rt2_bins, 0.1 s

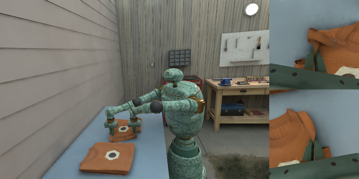R 695 -132 20, 4 7 -100, 89 -45 0, 5. L 504 -55 21, 2 0 -100, 88 -47 1, 6. Base. Camera 850 1018 723, -32 -91 -25, -93 35 -7

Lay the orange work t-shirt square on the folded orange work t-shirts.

0 127 127 135 127 129 128 239 128 127 136 128 128 128 240 128 128 128
